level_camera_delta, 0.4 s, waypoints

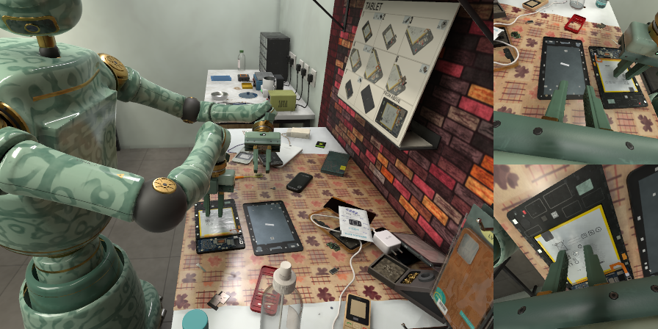R -84 525 678, -1 99 -13, 100 0 -5, 24. L 50 452 795, -5 52 -85, -100 1 6, 24. Base. Camera 553, 1 48 88, 100 -1 0

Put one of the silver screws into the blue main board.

R500499500500500500500 L518500499500499500500 B500500500
